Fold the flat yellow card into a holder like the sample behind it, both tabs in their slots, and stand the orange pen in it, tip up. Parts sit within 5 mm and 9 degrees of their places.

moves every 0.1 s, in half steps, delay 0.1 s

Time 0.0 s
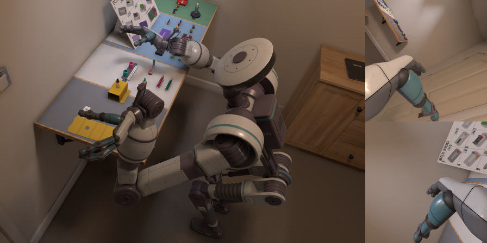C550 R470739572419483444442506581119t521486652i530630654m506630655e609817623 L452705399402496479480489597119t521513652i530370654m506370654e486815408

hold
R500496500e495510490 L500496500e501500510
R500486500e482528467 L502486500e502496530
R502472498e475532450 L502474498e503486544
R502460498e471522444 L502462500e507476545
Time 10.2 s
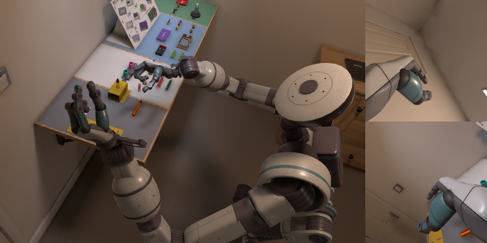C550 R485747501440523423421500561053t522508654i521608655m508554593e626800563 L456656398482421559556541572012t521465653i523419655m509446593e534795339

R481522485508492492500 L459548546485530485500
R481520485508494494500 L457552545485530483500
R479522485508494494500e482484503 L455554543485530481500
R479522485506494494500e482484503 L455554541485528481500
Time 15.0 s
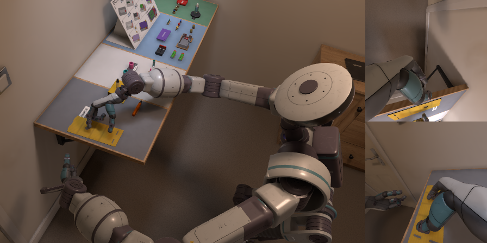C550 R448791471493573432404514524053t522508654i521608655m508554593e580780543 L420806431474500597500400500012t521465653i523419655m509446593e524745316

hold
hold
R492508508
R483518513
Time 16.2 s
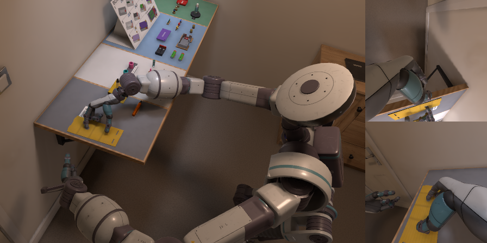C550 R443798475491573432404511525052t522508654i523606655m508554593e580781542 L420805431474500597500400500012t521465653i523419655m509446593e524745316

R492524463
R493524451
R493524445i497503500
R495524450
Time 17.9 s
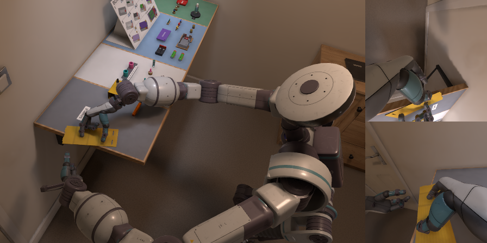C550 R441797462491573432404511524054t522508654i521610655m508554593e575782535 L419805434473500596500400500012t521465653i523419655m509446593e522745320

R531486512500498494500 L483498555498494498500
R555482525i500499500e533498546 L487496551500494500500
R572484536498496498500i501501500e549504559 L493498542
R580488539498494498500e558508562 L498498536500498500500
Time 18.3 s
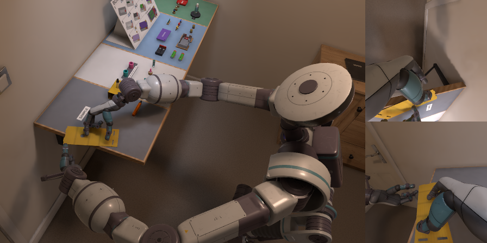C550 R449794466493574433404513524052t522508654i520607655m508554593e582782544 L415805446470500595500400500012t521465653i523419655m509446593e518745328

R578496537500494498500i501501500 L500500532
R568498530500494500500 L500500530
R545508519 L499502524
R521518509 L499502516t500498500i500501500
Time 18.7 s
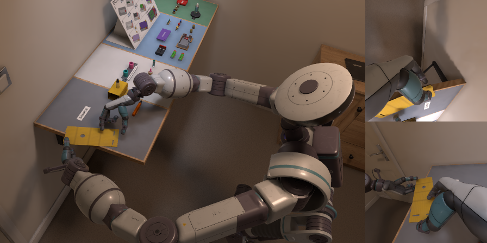C550 R465793473495574432403513521053t522508654i521608655m508554593e593785553 L415805452469500595500400500012t521465653i523419655m509446593e517744332

R508524502498498498500 L500502508t500495500i500504500
R502526500
R500522500 Lt500496500i500504500
R500524498 Lt500496500i500504500
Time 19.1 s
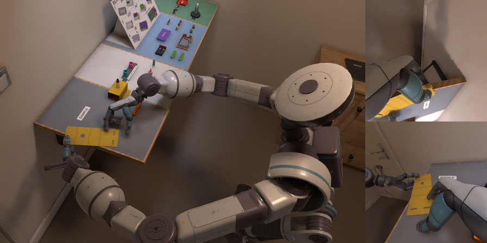C550 R466797474495573432403512520053t522508654i522607655m508554593e595787554 L415805454469500595500400500006t521461653i523422655m509446593e516744333

R498524498 Lt500496500i500504500
Ri498501499 Lt500496500i501504500
R500522496i497502499 Lt500496500i501505500
Lt500496500
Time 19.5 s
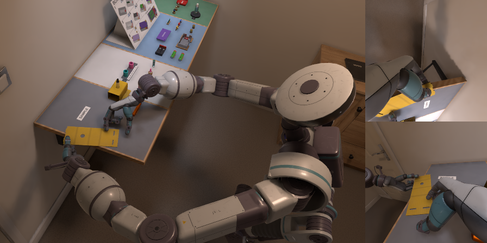C550 R466797474494573432403511520052t522508654i524607655m508554593e596787554 L415805454469500595500400500000t521456653i524427655m509446593e516744333

Ri496502500 Lt500496500i500505500
Ri496502500 Lt500496500i500504500
Ri495502500 Lt500496500i501505500
Lt500495498i501505498m500500499
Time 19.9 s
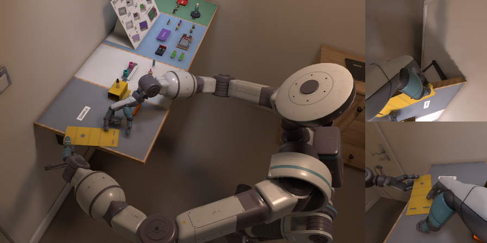C550 R466797474494573432403510520053t522508654i523607655m508554593e596787554 L415805454469500595500400500000t522452653i524431655m509446593e516744333

Lt502484494i503516493m500500496
Ri495503499 Lt503474489i505526488
Lt503472487i505528486m500500496
Lt503472488m500500496
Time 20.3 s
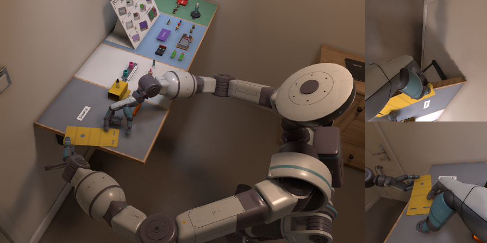C550 R466797474494573432402510520053t522508654i522608655m508554593e596787554 L415804454469500595500400500000t522451653i525434654m509446589e516744333

L496506500m500500496
L494508500i505527487m500500496
Lm500500496
L494508500
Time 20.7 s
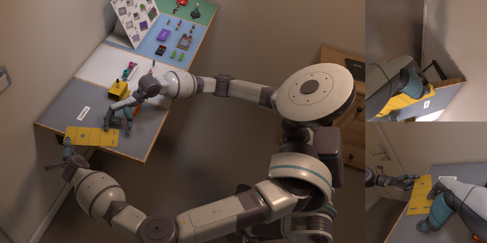C550 R467797474494573432402510519053t522508654i522608654m508554593e596787554 L415805454469500595500400500000t521451653i525434654m509445584e516745333

Lt504472488m500500496
Ri495502500
hold
L494504500500500502500m500499498
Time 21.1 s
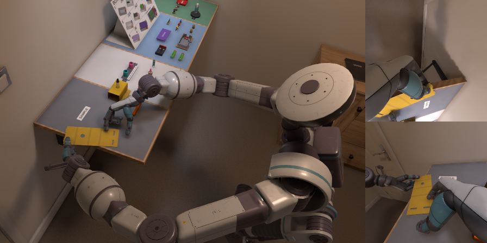C550 R467797474494573432402510519053t522508654i521608655m508554593e596787554 L415805454469500595500400500000t522451653i525434654m509445580e516745333

L494500500499500510500e500492496
L494494500499500518500
L496488500500498528500
Ri495502499 L498482498500498534500
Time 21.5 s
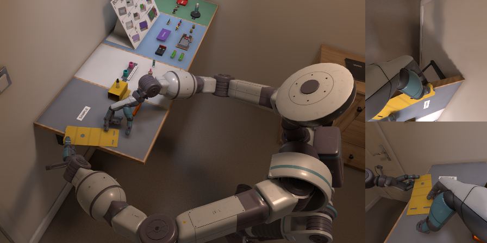C550 R467797474494573432402510519053t522508654i521608655m508554593e596787554 L415803454470498595509400501000t521450653i525434654m509444578e517744331

L498478498500500536500
L500478500500500538500
L500480500500498538500
L502480500500498538500
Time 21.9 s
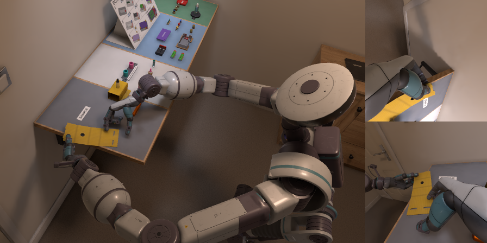C550 R467797473494573432402510519053t522508654i521608655m508554593e596787554 L416798454471490595536407501000t522450653i525434654m509444578e518742327

L504478500500498538500
L506480500500500536500
Ri496503499 L506480500500500536500
L508482500500500538500e498480502
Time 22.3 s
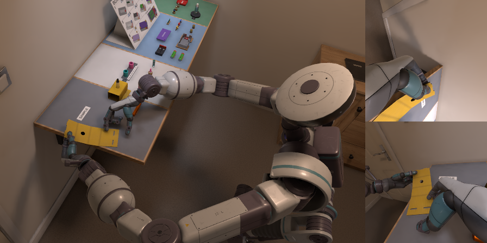C550 R466797473494573432402510519053t522508654i521608655m508554593e596787554 L418793454475483595559420502000t522450653i525434654m509444578e518736327

L508482500500498538500
L510484501500498536500
L512484501500500536500
L512486501500500536500
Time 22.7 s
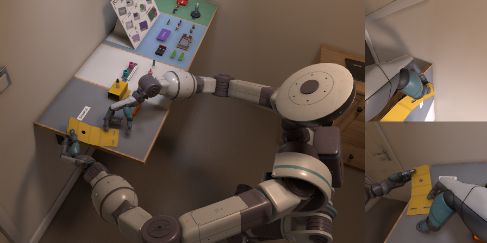C550 R467797473494573432402510519053t522508654i521608654m508554593e596787554 L421787454479478595579439503000t522451653i525434654m509444578e518735327

L514486501500500536500
L514488501500500538500
L516488501500500538500e498518506
L516490501502502536500e498514508
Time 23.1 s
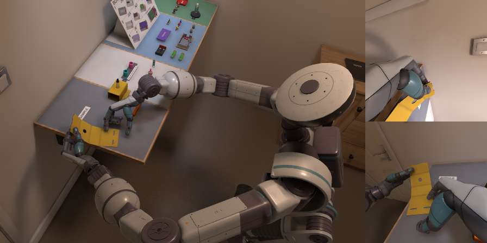C550 R467797473494573432402510519053t522508654i521608654m508554593e596787554 L425783454486474595593463504000t522451653i525434654m509444578e518738327

L516490503502502536500
L516490501500500538500
L516492501500500538500
L518492501500500536500e497516510
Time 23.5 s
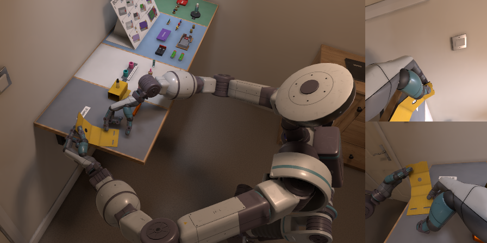C550 R466797473494573432402510519053t522508654i521608654m508554593e596787554 L429780454494472596599490503000t523451653i525434654m509444578e518742328

L518492501500500536500e495512514
L520492501500502538500
L520494501500502538500
L522494501500500536500
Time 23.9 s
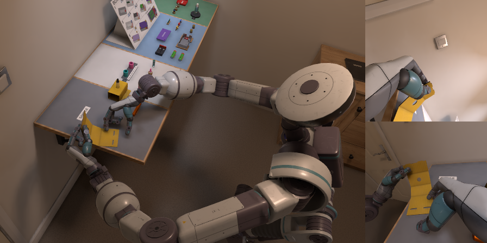C550 R466797473494573432402510519053t522508654i521608654m508554593e596787554 L435777455502472596598517503000t523451653i525434654m509444578e517744330

L522494501500500536500e495512514
L522496501500502538500e495508518
L522498501500502538500e495510518
L524498501500502536500e495512516
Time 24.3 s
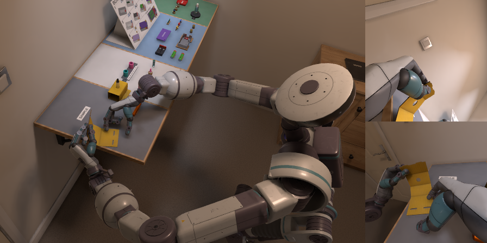C550 R467797473494573432402510519053t522508654i521608654m508554593e596787554 L440775455510475596590543502000t523451653i525434654m509444578e517746333

L524500501500502536500e495512516
L522500501500500538500e495510518
Ri496503500 L522504501500500538500e497510516
L524504501500502536500e495508518
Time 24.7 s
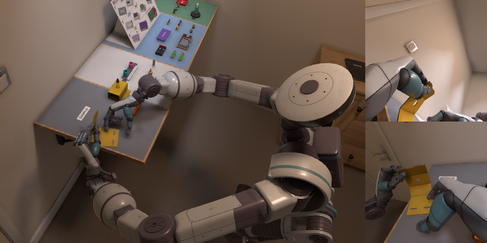C550 R466797473494573432402510519053t522508654i521608654m508554593e596787554 L447775455516479596575566502000t523451653i525434654m509444578e516748335

L524506501500502536500e495506518
L520506501500502534500e495506518
L516506501500502528500e497504514
L510506501501502520500
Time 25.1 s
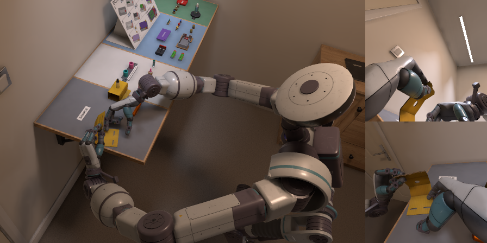C550 R467797474494573432402510519053t522508654i521608655m508554593e596787554 L452776455521484596556583502000t523451653i525434654m509444578e515749338

L502504500499500510500
hold
hold
Ri496504499 L500504500500502508500
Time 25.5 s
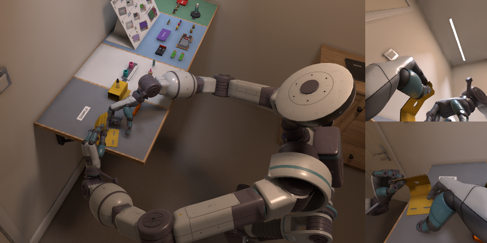C550 R467797474494573432402510519053t522508654i521608655m508554593e596787554 L454776455522485596550586502000t523451653i525434654m509444578e515749339

L504506500499502518500
L508506500500500526500
L512508501500500534500t501471487
L514510501498500536500e491496521
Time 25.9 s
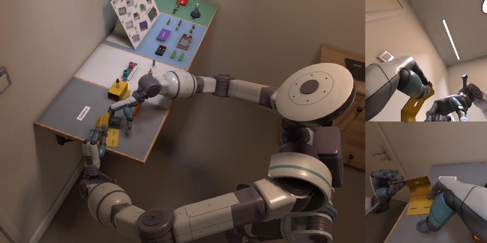C550 R467797474494573432402510519053t522508654i521608655m508554593e596787554 L456777455524489596537593501000t523451653i525433654m509444578e515750341

Ri496504499 L512510501498500538500
L512510501498500538500
L512510501498500538500
L512510501498502538500
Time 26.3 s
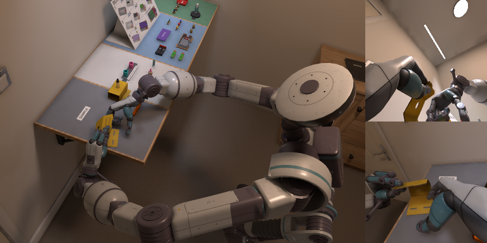C550 R467797474494573432402510519053t522508654i522608655m508554593e596787554 L459779455525497597510599500000t523451653i525433654m509444578e513749344

L510512501498502538500
L510512503498502536500e493488518
L510512501498500536500e493486512
Ri495503499 L510514501498500538500e496486508
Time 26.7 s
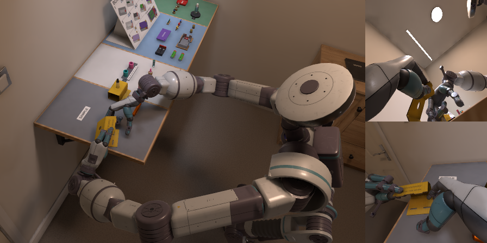C550 R467797473494573432402510519053t522508654i522608655m508554593e596787554 L462781455525505597483599499000t523451653i525433654m509444578e513747346

L508514500498500538500e496484508
L508514500498502538500e495480510
L508514502498502538500
L506514502496500536500
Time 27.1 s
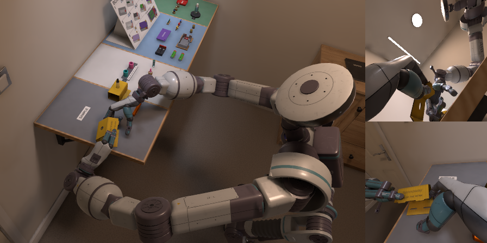C550 R466797473494573432402510519053t522508654i521608654m508554593e596787554 L465784455523512597456590499000t523451653i525433654m509444578e512744348

L502514502496500536500
L502516502498500538500
L500518502498502538500
L498516502496502536500
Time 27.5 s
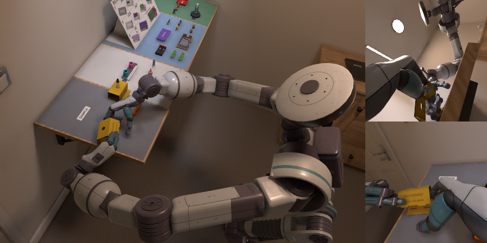C550 R467797473494573432402510519053t522508654i521608654m508554593e596787554 L466787455518519597433574497000t523451653i525433654m509444578e511740347

L498516502496500538500e498472496
Ri496503500 L498516502498500538500e500470494
L498514502498500536500e500468494
L498516502496500536500
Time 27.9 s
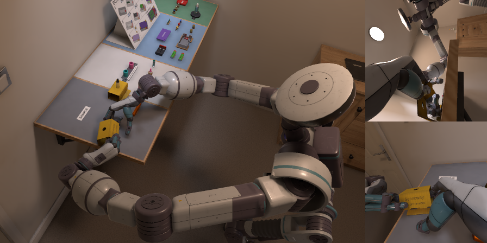C550 R467797473494573432402510519053t522508654i521608655m508554593e596787554 L466790455512524596415553497000t523451653i525434654m509444578e511735346

L496516502496500538500
L494518502496500538500
L496518502498500536500e505486480
L496518502498500536500e508496472
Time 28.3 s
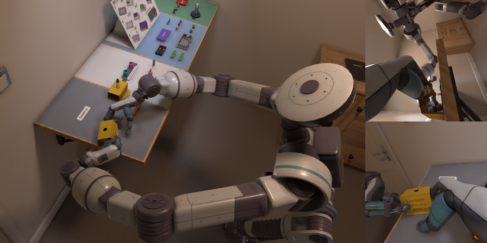C550 R467797473494573432402510519053t522508654i521608655m508554593e596787554 L466793455504528596404528496000t522451653i525434654m509444578e512730343

L494518502496500538500
L492518502496500538500
L492516502498500536500
L492516502498500528500
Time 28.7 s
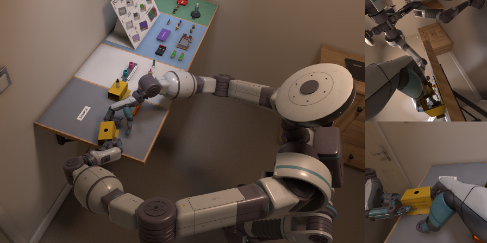C550 R467797473494573432402510519053t522508654i521608655m508554593e596787554 L465797455497529596400500496000t522451653i525434654m509444578e514728338

Ri496503499 L494510502497498520500
L494508502497498512500
hold
hold
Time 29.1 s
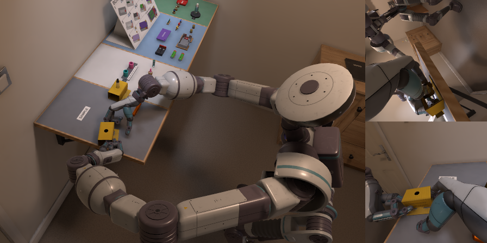C550 R467797473494573432402510519053t522508654i521608655m508554593e596787554 L464798455492529595401487496000t522451653i525434654m509444578e514727336

hold
L500502502500500496500
L502500502500500494500
L500502502500500494500
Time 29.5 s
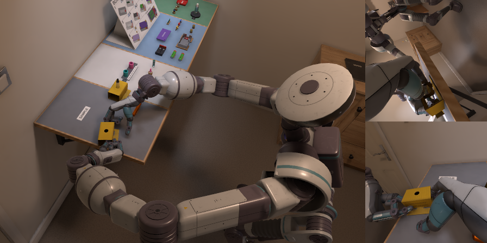C550 R467797473494573432402510519053t522508654i521608654m508554593e596787554 L465798455493529595401490496000t522451653i525434654m509444578e514727336

hold
L498504502
hold
hold
hold
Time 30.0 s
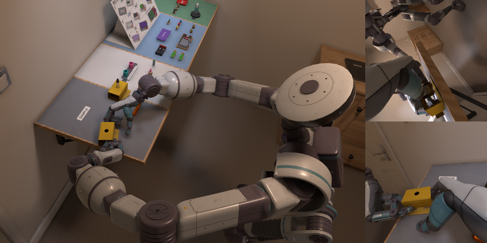C550 R467797473494573432402510519053t522508654i521608654m508554593e596787554 L465798455493529595400491496000t522451653i525434654m509444578e514727336

hold
hold
hold
L498504504
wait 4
L496506502500500498500
L496508504
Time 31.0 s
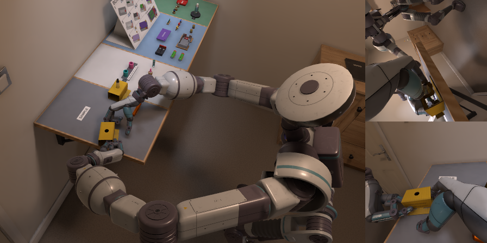C550 R467797473494573432402510519053t522508654i521608654m508554593e596787554 L465798455493529595400491496000t522451653i525434654m509444578e514728336

L498508504
L498506504
L498506504
Ri497503500 L496508504
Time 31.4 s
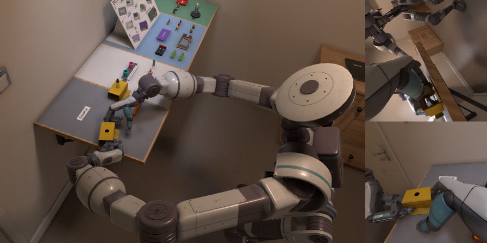C550 R467797473494573432402510519053t522508654i521608654m508554593e596787554 L465799455494529596400492496000t522450653i525434654m509444578e514728337

L496508504
L498508504
L498510504
Ri496503499 L498514504
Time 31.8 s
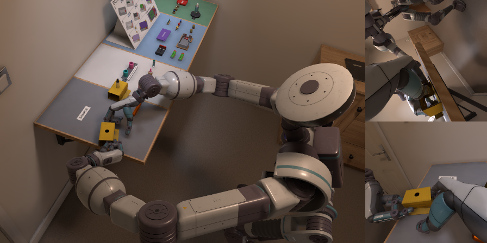C550 R467797474494573432402510519053t522508654i522608655m508554593e596787554 L465799455494529596400492496000t521450653i525434654m509444578e514729337

L496514504
L496514504498500500500
L496512504e498492508
L496506504e498492506
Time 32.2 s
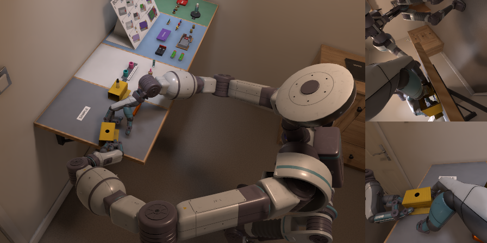C550 R467797473494573432402510519053t522508654i522609655m508554593e596788554 L465800455494529596400492496000t521450652i525434654m509444578e514728337

Ri496502500 L496500504
hold
hold
hold
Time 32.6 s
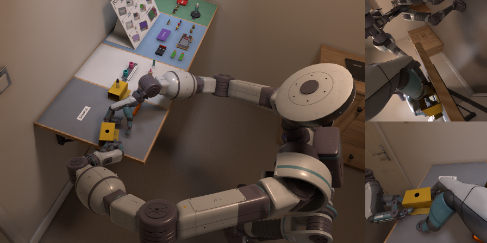C550 R467797474494573432402510519053t522508654i522608655m508554593e596787554 L465800455494529595400492496000t521450652i525434654m509444578e514728337

L496502504500500494500
Ri496502499 L494502504501500488500
L492504504501500484500
L492506504501500486500
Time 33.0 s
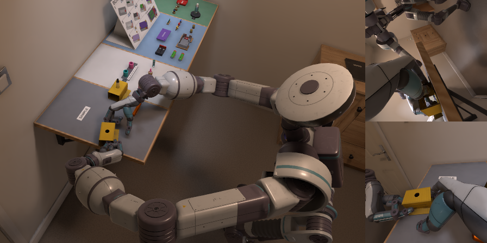C550 R467797474494573432402510519053t522508654i522608655m508554593e596787554 L465800455496530595400500496000t521450652i525433654m509444578e513730339

L494506502500500492500
hold
Ri495502499 L494504504
hold
hold
